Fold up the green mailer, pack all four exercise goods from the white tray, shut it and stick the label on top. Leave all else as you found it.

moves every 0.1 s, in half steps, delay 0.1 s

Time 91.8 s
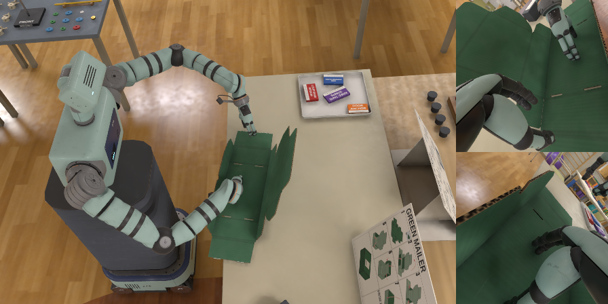C553 R468876477501600502524498597081t511492603i518589604m505583606e407832407 L484851533504600495454507588043t513488604i518433605m504433605e413800599

Rm501492501 L562526497494462492500
Rm500493501 L562526497494464492500
Rm500495501 L562526495494464492500
Rm500496501 L562528495494464492500
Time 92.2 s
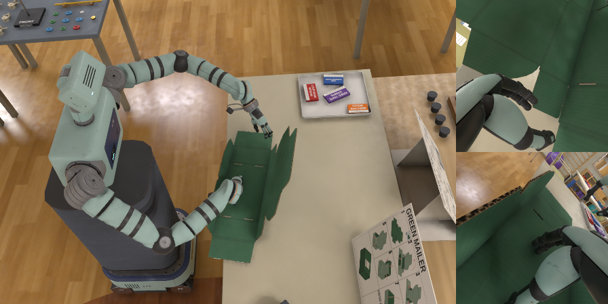C553 R467876477501600502524498597081t512489603i518589604m505584606e407832407 L498857532510599491431513572043t513488604i518433605m504433605e417803592

Rm500497501 L560528497494464494500
Rm500498501 L556530497496466494500
Rm499498501 L550536497496470494500
Rm499499501 L536540497498478494500
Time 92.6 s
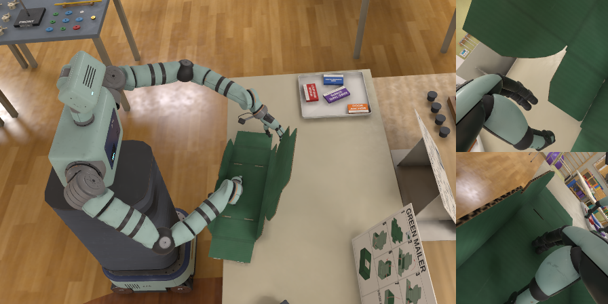C553 R467877476501600502523498597081t512490603i518589604m505585606e407832407 L511864531516598490416518551043t513488604i518433605m504433605e422807582

R498510498m499500501 L518542500500488496500
Rm499501501 L504542500
Rm499501501 L498540500
Rm499502501 L492530502
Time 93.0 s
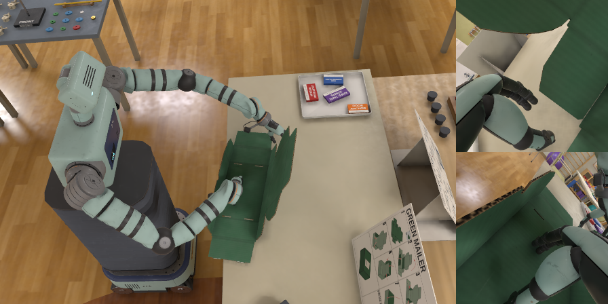C553 R467877476501600502523498597081t512490603i518589604m504585606e407832407 L515873531518598491413520544043t513488604i518433605m504433605e423812574

Rm499503501 L482514506500496500500
Rm498504501 L470504507500494500500e491494534
L464504509500492500500t500503500e485496542
Rm498504501 L458504511500488500500t500505501
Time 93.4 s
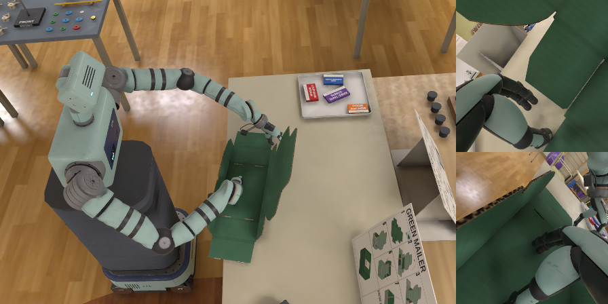C553 R467877476501600502523498597081t512490603i518589604m504588606e407832407 L511876532519598491411521541038t512484604i518433605m504433605e421813577

Rm499502500 L454502513500486500500t501508501
Rm498501500 L452502513500486500500t502510501
Rt501500500 L454502511500486500500t503512501
L462500509498488500500t505513501
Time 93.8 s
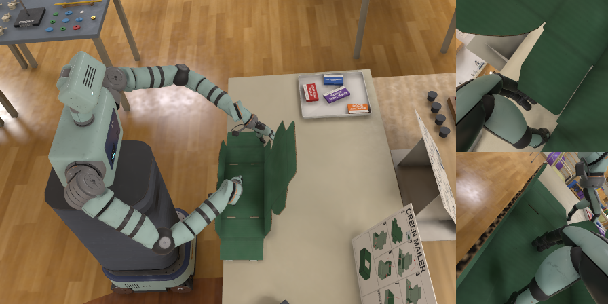C553 R467877476501600502523498597081t512489603i518589604m505591605e407832407 L501876535520598494408521532038t510483604i518433605m504433605e415816587

Rm497499501 L474496507498490500500t505512501
Rm497497501 L476474505500496502500t505511500
L470438505502504502500t504510500
Rm498495502 L452428505502516502500t500502500
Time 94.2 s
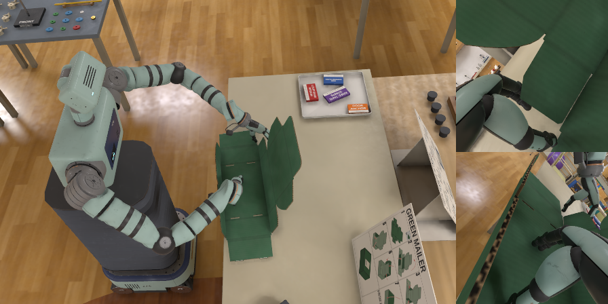C553 R467877476501600502523498597081t512489603i518589604m503594605e407832407 L495872537520598494406520528048t515493605i518433605m504433605e410818592

Rm498494502 L428452508500528504500t498495500e473448559
Rm498493502 L412470512502534504500t497493500e465446561
Rt501502501m498492502 L408476512502536504500
L406480510502538506500
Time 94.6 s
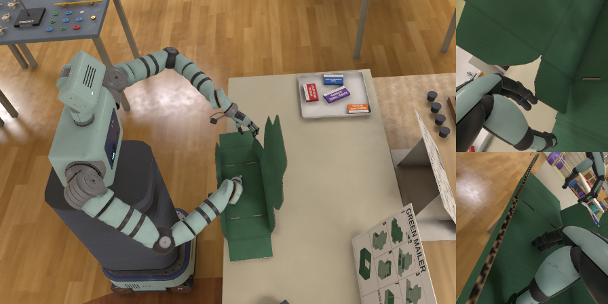C553 R467877477501600502523498597081t512488603i518589604m503593605e407832407 L479862539517598492414519547046t513491605i518433605m504433605e404808605

Rt502502501m499491502 L408480510502538506500
L410480508502538506500
Rm499490502 L412482506502538506500
L414490500500536506500
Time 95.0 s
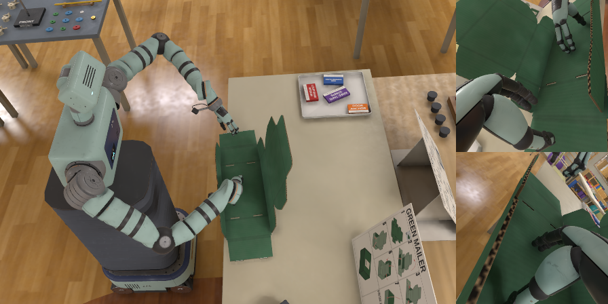C553 R467877477501600502523498597081t513489603i518589604m503593605e407832407 L459858541512599490430515570044t512489605i518433605m504433605e395796615

Rt501502501m499489502 L420498494500536504500
L424504488500538502500
Rm499488502 L428510484500538502500
L430512482500538502500
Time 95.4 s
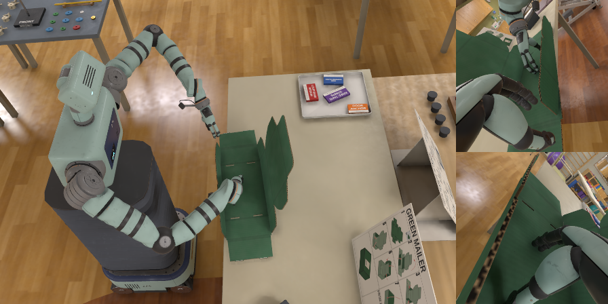C553 R467877477501600502523498597081t513489603i518589604m503592605e407832407 L442858540508599488452514586044t512489605i518433605m504433605e390788619

Rt500502501m500488502 L428512482500538502500
Rm500487502 L444508485500530502500
L474502491
Rm500486502 L492500494500504502500
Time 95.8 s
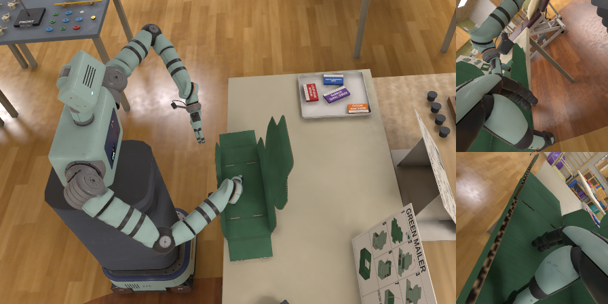C553 R467877477501600502523498597081t513489603i518589604m503592605e407832407 L429861537504599486473514595044t512489605i518433605m504433605e388788620

hold
Rm500486502
Rm500486502
Rm500486502
Rm500486502 L500498498
Rt499502500m500486502
Rm500486502
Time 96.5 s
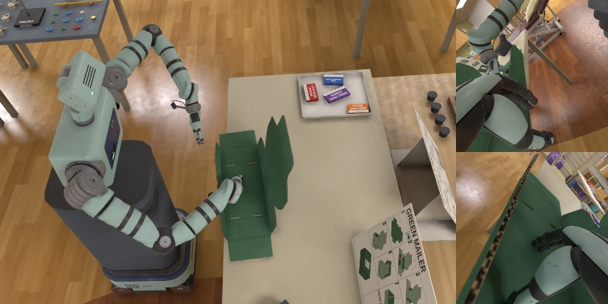C553 R467877477501600502523498597081t513490603i518589604m503591605e407832407 L429861537503599486474514595044t512489605i518433605m504433605e388788620

L500496496
Rm500485502
hold
hold
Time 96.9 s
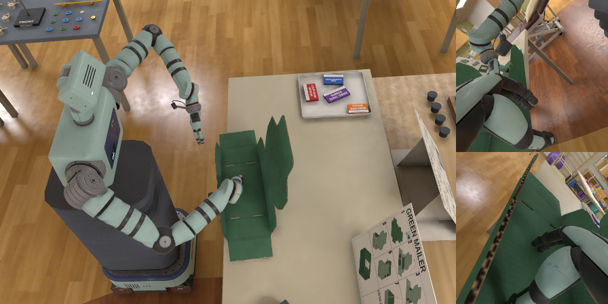C553 R467877477501600502523498597081t513492603i518589604m503590605e407832407 L429861537503599486474514595044t512489605i518433605m504433605e388788620

hold
Rt500501500m500486502
Rt500502500
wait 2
Rt501502500
R498508492
R492500486494494502500
R483492476494488502500
R473492465496480502500t500497501 L498498498
R463494455496474502500t500496500m501497501
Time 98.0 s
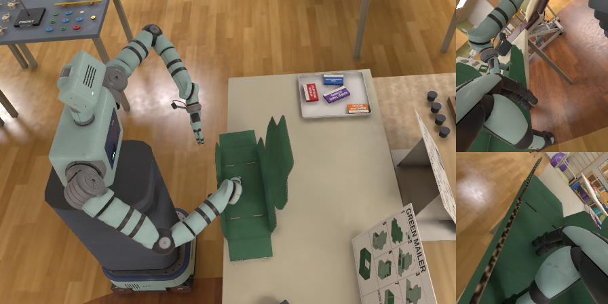C553 R466876475501600500519499598078t513494603i518589604m503580607e407831405 L429861537503599486474514595044t512489605i518433605m504433605e388788620

R459494457496474502500m501503500
R461496463498476502500m500511499
R467498479m500511498
R472498497500500502500t499499500m500509498
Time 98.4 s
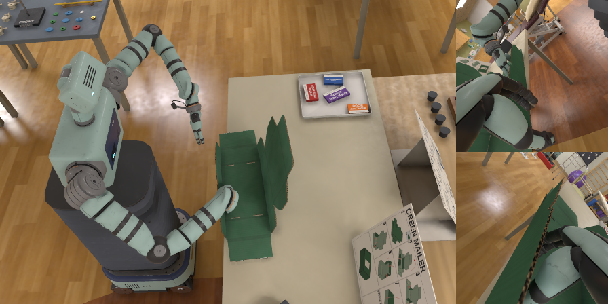C553 R458875466500600499500501600081t513490603i518589604m504580607e404830398 L429861537503599486474514595044t512489605i518433605m504433605e388788620

R470498505500506502500
R466496509500508502500
R466498509500508500500
R470498507500508500500
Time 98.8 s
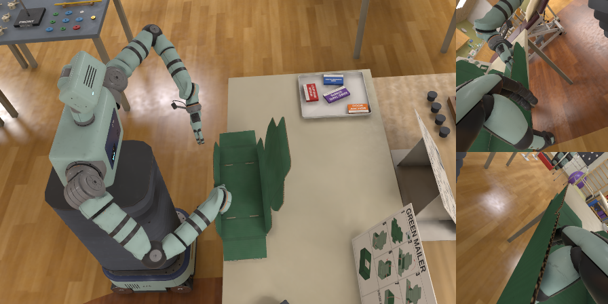C553 R451875466499600499503501600081t512489603i518589604m504589605e400831395 L429861537503599486474514595044t512489605i518433605m504433605e388788620

R486496506500508500500
R510494506500506500500
R534494507500506500500
R552496509500510500500
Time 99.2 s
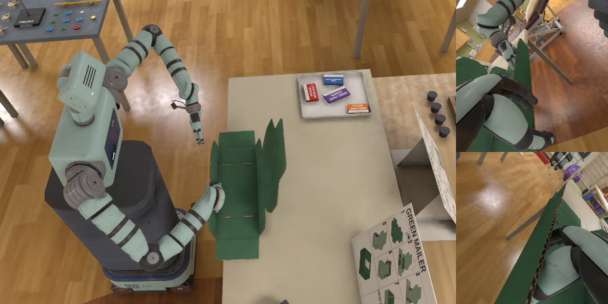C553 R449875468499600498509502600081t512489603i518589604m504589605e399832394 L429861537503599486474514595044t512489605i518433605m504433605e388788620

R558496511500512500500
R558496513500510500500
R550502511500510498500
R540506507500508498500
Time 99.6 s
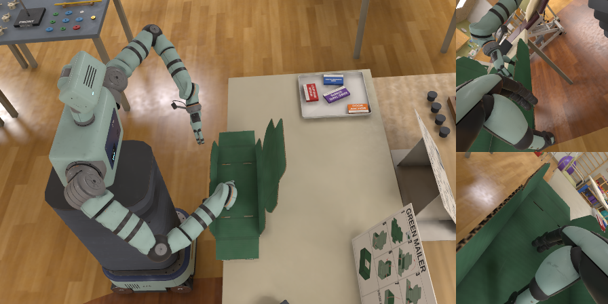C553 R462875470498600498516502599081t512489603i518589604m504589605e406830401 L429861537503599486474514595044t512489605i518433605m504433605e388788620

R524504503500506498500
hold
hold
hold
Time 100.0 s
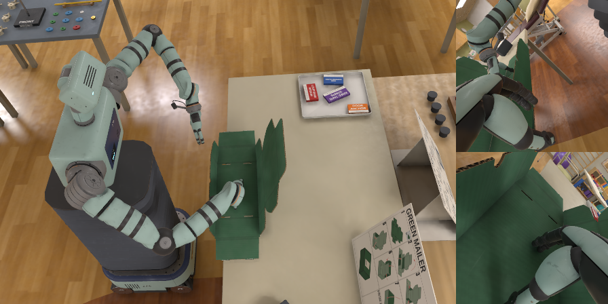C553 R468876472499600498520502598081t512489603i518589604m504589605e408830405 L429861537503599486474514595044t512489605i518433605m504433605e388788620

Rm499500500
R500498498
R500498496
Rm499500501
hold
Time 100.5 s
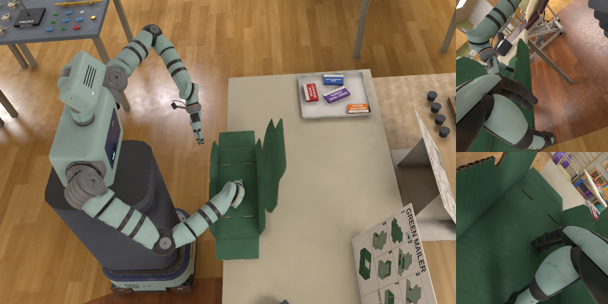C553 R468876471499600498520502598081t512489603i518589604m503590605e408830405 L429861537503599486474514595044t512489605i518433605m504433605e388788620

hold
hold
Le486530504
Le474552507
Le474558503
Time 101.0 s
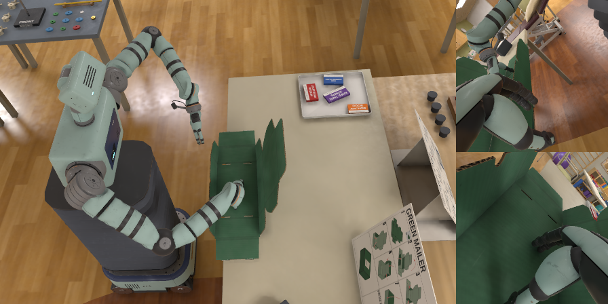C553 R468876471499600499520501598081t512489603i518589604m503590606e408830405 L429861537503599486474514595044t512489605i518433605m504433605e387791620

Le474558501
Le472566497
Rm500500499 Le470574491
Le468578485
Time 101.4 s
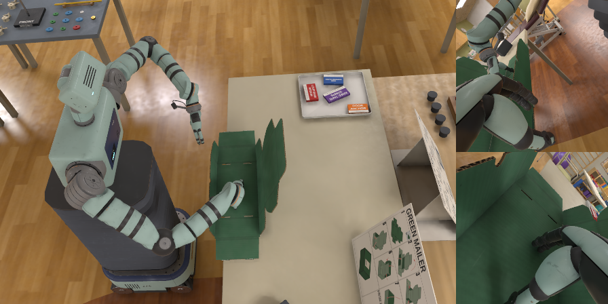C553 R468876471499600499520501598081t512489603i518589604m503590606e408830405 L429861537503599486474514595044t512489605i518433605m504433605e380804621

Rm500499499 Le467582477
Rm500499500 Le469582471
Le481554476
hold
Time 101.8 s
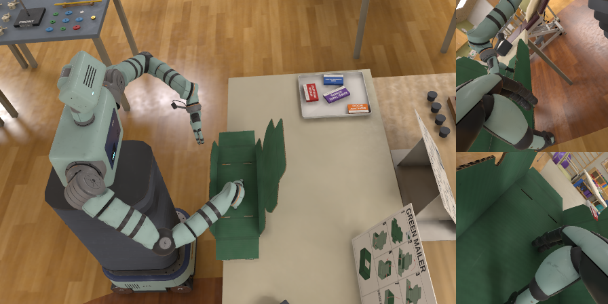C553 R468876471499600498520502598081t512489603i518589604m503590605e408830405 L429861537503599486474515595044t512489605i518433605m504433605e372821616

hold
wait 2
R498502500
R498508500m501500501
R498512498
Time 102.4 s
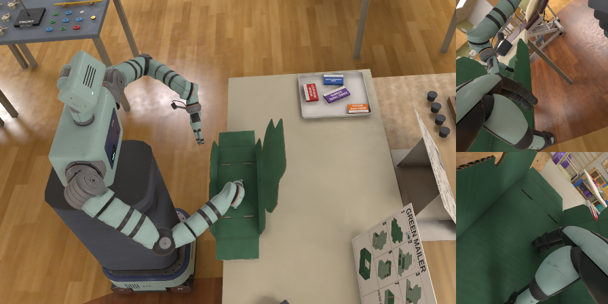C553 R468876471499600499520501598081t512489603i518589604m503589605e408830405 L429861537503599486474514595044t512489605i518433605m504433605e371823615

R498516498
R498520498m500501501
hold
Rm500501502
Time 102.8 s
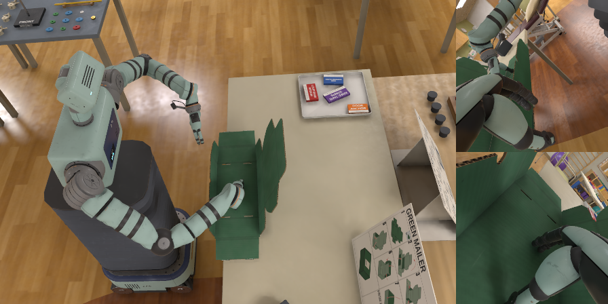C553 R468877471500600501521499598081t512489603i518589604m504589604e407830405 L429861536504599486474514595044t512489605i518433605m504433605e371824615

R498518500
Rt501500500
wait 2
R498520500m500502503 L500502500506498488500
R498522500 L502506498509496474500
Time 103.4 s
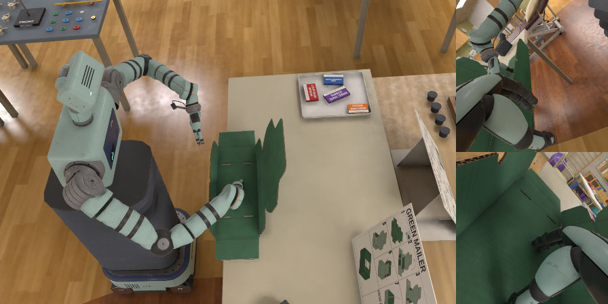C553 R468877471501600502521498598081t513489603i518589604m504589604e407831405 L429861536503599486474514595044t512489605i518433605m504433605e372824615

L502508498511496468500
Rt500501500 L502508498511496468500
Rm500503502 L502508498511496468500
Rt500501501 L504510500511496466500e455540479
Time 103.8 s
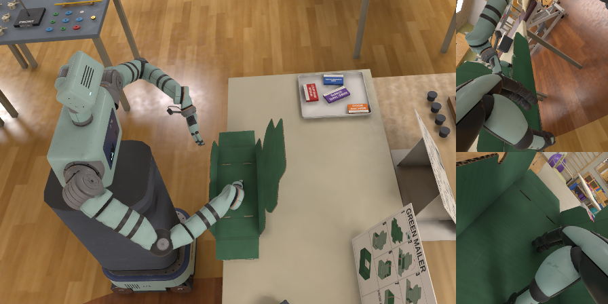C553 R468877471501600503521497598081t513489603i518589604m504589606e407831405 L430863536526597495474512596044t512489605i518433605m504433605e365828614

L510518500511496468500e455546473
Rm499504501 L516526500511496472500e463542469
L526538499508498482500e481534470
Rt501501500 L534548499
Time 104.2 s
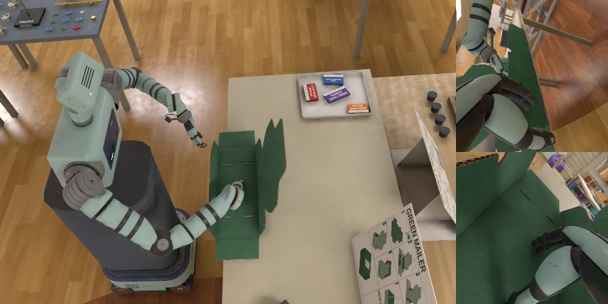C553 R468877471501600503521497598081t513489603i518589604m504589606e407831405 L432867536548588504474510596044t512489605i518433605m504433605e356837609

L528534501
L512512502
Rm499504500
hold
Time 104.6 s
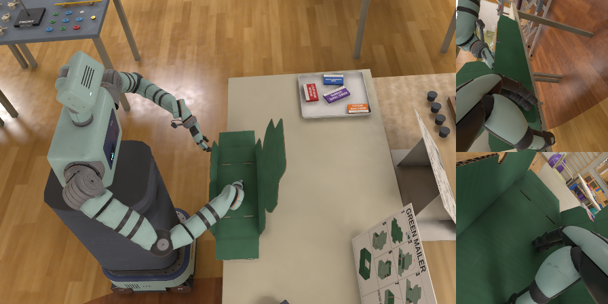C553 R468877471501600503521497598081t513489603i518589604m504589606e407831405 L437874536551586505474510596044t512489605i518433605m504433605e357840605

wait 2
Rt501502500
Rt501503500 L504500504
L506500504
Rt501503500
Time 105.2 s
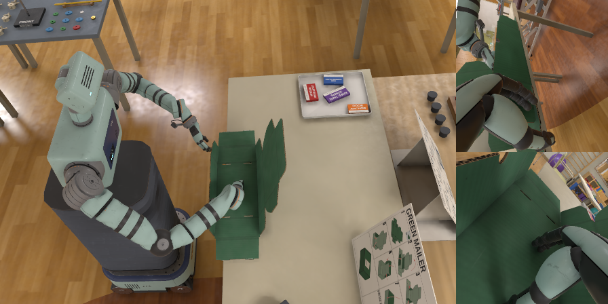C553 R468877471501600502521497598081t513490603i518589604m504590605e407831405 L437874536551586505474510596044t512489605i518433605m504433605e357840606

Rt501504501
Rt501504501
hold
Rt500504501m499504502
L506498502
L512498502
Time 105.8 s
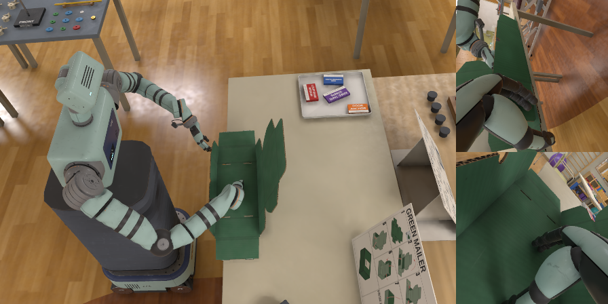C553 R468877471501600502521498598081t513492603i518589604m504590605e407831405 L438874537551586505474510596044t512489605i518433605m504433605e358840606

L514500502498500500500
L514500502
L514500504498502500500
L514500504
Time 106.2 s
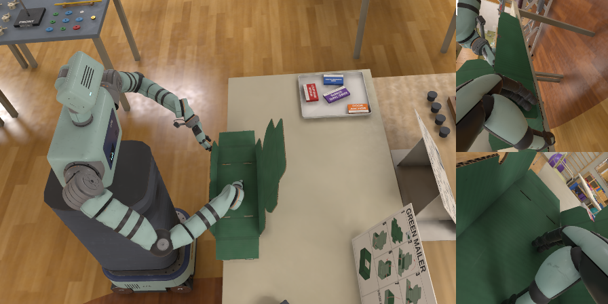C553 R468877471501600502521497598081t513493603i518589604m503590606e407831405 L440874537551586504474511596044t512489605i518433605m504433605e360840606

L512500502
L512500502498500500500
Rm499504500 L514500502
L514498502498502500500
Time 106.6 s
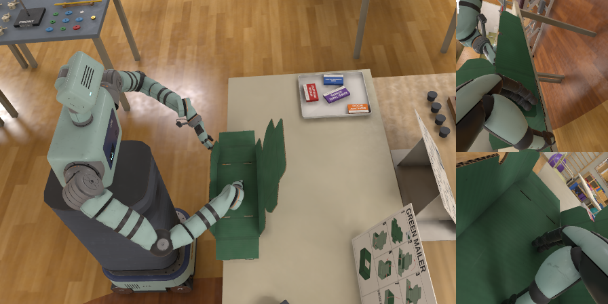C553 R468877471501600502521497598081t513493603i518589604m503590606e407831405 L443874537551586502475512596044t512489605i518433605m504433605e362839606

L514500502
R498522500 L514500500498502502500
Rm499505501 L512498498496502502500
L512498498m499500500
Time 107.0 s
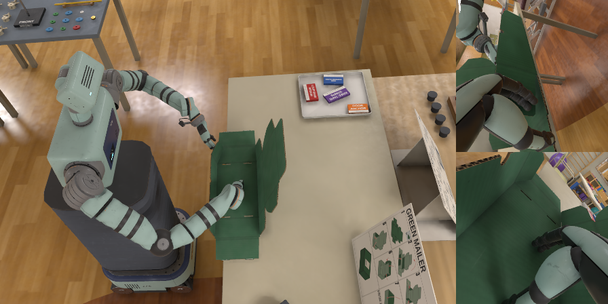C553 R468877471501600502521498598081t513493603i518589604m503590605e407831405 L445874537550586500477513596044t512489605i518433605m504433605e365838606

Rm499504501 L512498498498502502500
L514498498496502502500
L514498498496502502500
L512498498
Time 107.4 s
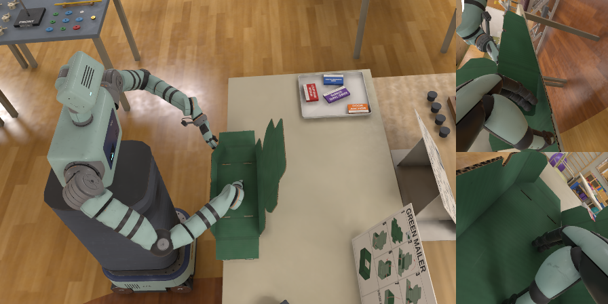C553 R468877471501600502521498598081t513493603i518589604m503590605e407831405 L448874536550587497478515596043t512489605i518433605m503433605e367837607

L512498498498502502500
L512500498496502502500
L514500498496502502500m500499501
L514498498496502502500
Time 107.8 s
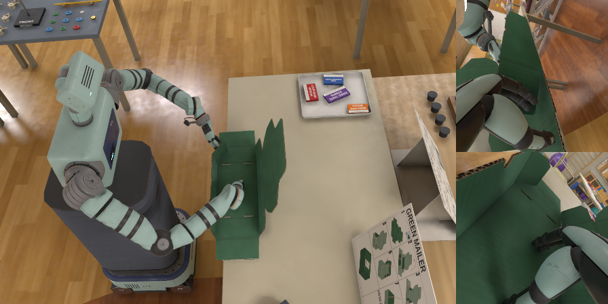C553 R468877471501600502521498598081t513493603i518589604m503590605e407831405 L450874535548587495479517596043t512489605i518433605m503433605e370836607

L512498496498502504500
L512496494498504506500
L512496494498504508500
L512496494498504508500m500498500
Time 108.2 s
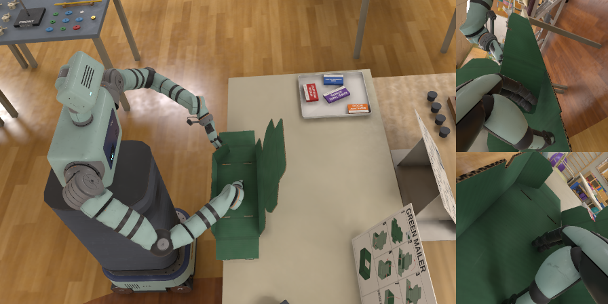C553 R468877471501600502521498598081t513493603i518589604m503590605e407831405 L452874534545589492481518596043t512489605i518433605m503433606e374835606

L510496494498504508500
L510496494498504508500m500498499
Rm500503501 L510496494500504508500
L512496494500504508500
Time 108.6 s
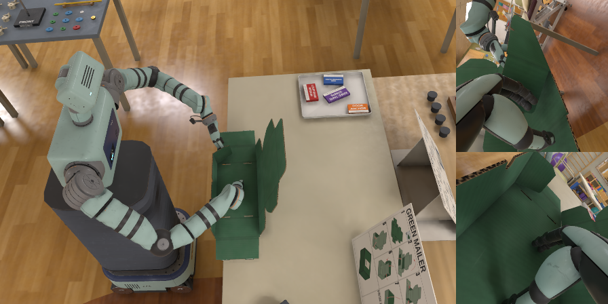C553 R468877471501600502521498598081t513493603i518589604m503590605e407831405 L454873532540591490483518597044t512489605i518433605m504432605e379833606

L512496494498504510500
Rm500503502 L510496492498504510500m499500500
R498522502 L510496492500504510500
L510496494500504510500
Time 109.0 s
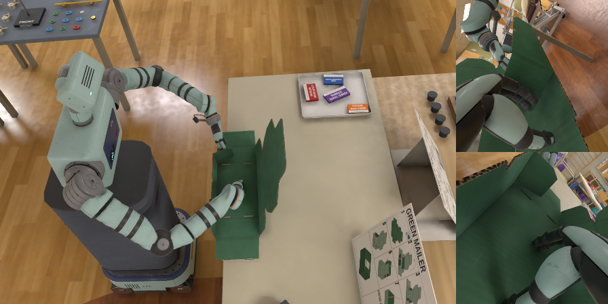C553 R468877471501600502521498598081t513493603i518589604m504590605e407831405 L456873531533594488485518597044t512489605i518433605m503432605e384832605

Rm499503501 L510496494498504510500
L508496494498504508500
L506498498
hold
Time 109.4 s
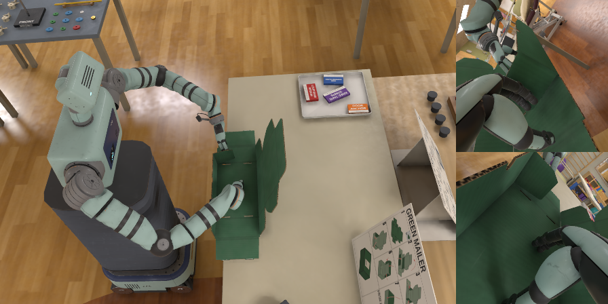C553 R468877471501600502521498598081t513493603i518589604m504590606e407831405 L457872529527595486487517598044t512489605i518433605m503433605e388830603

hold
Lm501500500
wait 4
Rt499502500
hold
hold
Rm499504500
L504498494502502506500m500500501
L510496480504506520500
L513496466505510530500
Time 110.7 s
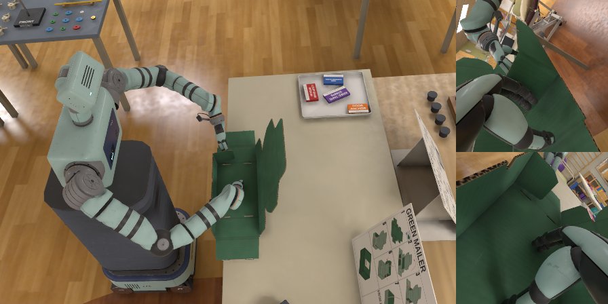C553 R468877471501600502521498598081t513493603i518589604m503590605e407831405 L457872529525596487487517598043t512489605i518433605m504433605e390830602

L513498456505512532500
L505502444505516526500
L488510432504520514500
Rm499503502 L479516440502516504500m499499499
